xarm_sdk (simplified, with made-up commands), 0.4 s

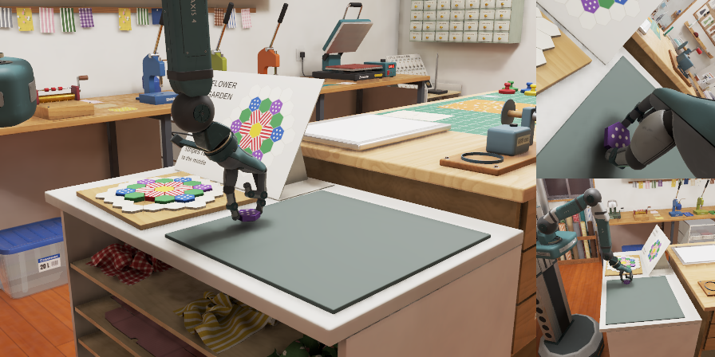R 523 93 40, 2 -5 -100, 97 23 1, 24, tips 15 19 125, 15 72 126, 7 43 68. Base. Camera 137 -961 399, 36 90 -25, 92 -38 -1
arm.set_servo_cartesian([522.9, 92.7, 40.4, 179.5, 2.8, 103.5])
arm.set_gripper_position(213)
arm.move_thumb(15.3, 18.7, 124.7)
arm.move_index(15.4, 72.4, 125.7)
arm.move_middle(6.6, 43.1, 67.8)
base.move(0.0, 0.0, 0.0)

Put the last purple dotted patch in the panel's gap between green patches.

arm.set_servo_cartesian([492.9, 135.7, 61.1, 178.6, 2.9, 109.5])
arm.set_gripper_position(79)
arm.move_thumb(16.0, 26.6, 123.7)
arm.move_index(15.7, 65.6, 124.2)
arm.move_middle(6.6, 43.6, 65.3)
base.move(0.1, 0.0, 0.0)
